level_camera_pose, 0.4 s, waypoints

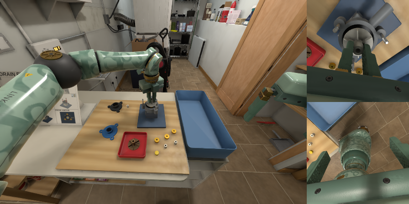R 310 210 156, 0 100 0, 88 0 -47, 110. L -10 349 425, -1 100 2, 86 0 50, 17. Camera 494, 0 65 76, 100 0 0
R578552289500600500588500453110 L498587356499600502586500550017

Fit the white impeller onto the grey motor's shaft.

L498590356499600501586500550012
